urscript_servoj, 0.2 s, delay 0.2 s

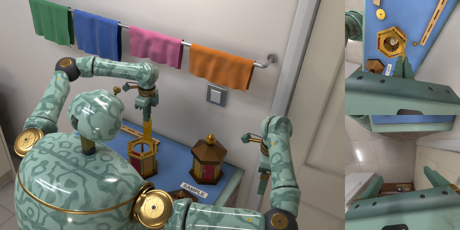R joints 129 76 -99 104 -132 140 -127, 410 -434 274, 0 -1 -100, 98 20 0, 110. L joints 126 22 -105 90 148 -104 11, 489 85 254, 0 -1 -100, 100 9 0, 3. Torso joints 317. Base. Camera -446 -561 1119, 70 39 -60, 52 -86 4
servoj([2.2434, 1.3332, -1.7230, 1.8112, -2.3041, 2.4418, -2.2114]) # right
rq_move(0) # right
servoj([2.1959, 0.3873, -1.8401, 1.5761, 2.5894, -1.8102, 0.1993]) # left
rq_move(249) # left
set_torso([0.317])
set_base([0.000, 0.000, 0.0000])

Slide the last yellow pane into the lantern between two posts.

servoj([2.0553, 0.3971, -1.8637, 1.6436, 2.3886, -1.6829, 0.2039]) # left
rq_move(254) # left
